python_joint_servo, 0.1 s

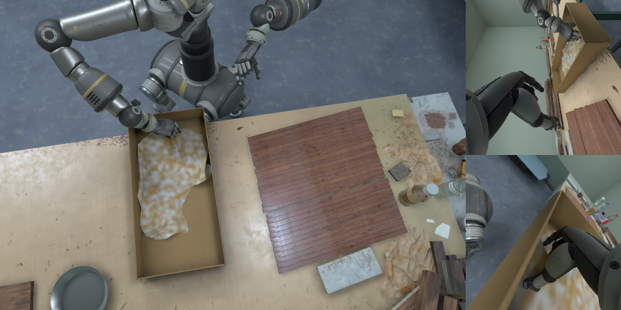R joints 94 129 -122 124 116 -34 -76, 244 -429 17, 3 -2 -100, 74 67 1, 52, tips 16 -7 103, 13 78 106, 5 36 63, -8 34 55, -18 33 50. L joints 72 18 -72 132 32 -55 -14, 424 -173 226, 65 -43 -62, 36 90 -24, 39, tips 13 -4 104, 13 -74 105, 5 -37 62, -8 -34 55, -18 -33 50. Torso joints 236. Camera 705 -681 1123, -18 27 -95, 81 58 1
right.servo_j([1.641, 2.243, -2.124, 2.163, 2.027, -0.585, -1.335])
right.gripper.move(0.052)
right.move_thumb(0.016, -0.007, 0.103)
right.move_index(0.013, 0.078, 0.106)
right.move_middle(0.005, 0.036, 0.063)
right.move_ring(-0.008, 0.034, 0.055)
right.move_little(-0.018, 0.033, 0.050)
left.servo_j([1.258, 0.315, -1.259, 2.296, 0.567, -0.967, -0.251])
left.gripper.move(0.039)
left.move_thumb(0.013, -0.004, 0.104)
left.move_index(0.013, -0.074, 0.105)
left.move_middle(0.005, -0.037, 0.062)
left.move_ring(-0.008, -0.034, 0.055)
left.move_little(-0.018, -0.033, 0.050)
torso.move(0.236)

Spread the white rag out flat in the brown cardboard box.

right.servo_j([1.604, 2.285, -2.028, 2.203, 2.033, -0.627, -1.297])
right.gripper.move(0.053)
right.move_thumb(0.014, -0.009, 0.104)
right.move_index(0.013, 0.081, 0.106)
right.move_middle(0.005, 0.036, 0.062)
right.move_ring(-0.008, 0.033, 0.055)
right.move_little(-0.017, 0.033, 0.049)
left.servo_j([1.258, 0.316, -1.259, 2.298, 0.566, -0.967, -0.251])
left.move_thumb(0.013, -0.003, 0.104)
left.move_little(-0.018, -0.033, 0.049)
